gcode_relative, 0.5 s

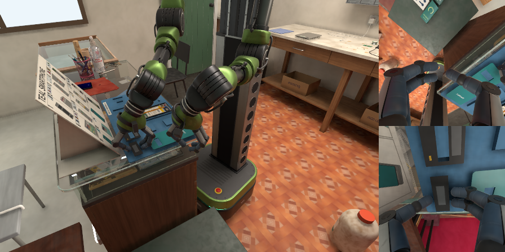R 633 125 11, 5 -1 -100, -97 24 -5, 31, tips 0 -25 130, 12 24 130, -12 23 131. L 535 287 57, 0 0 -100, 41 -91 0, 13, tips 0 16 130, 12 -14 131, -12 -14 131. Base. Camera 862 657 501, -54 -60 -59, -73 69 -3

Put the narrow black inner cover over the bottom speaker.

T1 G91 G1 X-1.6 Y0.0 Z0.8 A0.0 B0.0 C0.0 S22.5
T1 M100 (thumb) 0.0 5.2 0.2
T1 M100 (index) 0.0 -4.1 1.1
T1 M100 (middle) 0.0 -4.8 0.2
T2 G91 G1 X0.0 Y0.0 Z0.0 A0.0 B0.0 C0.0 S12.2
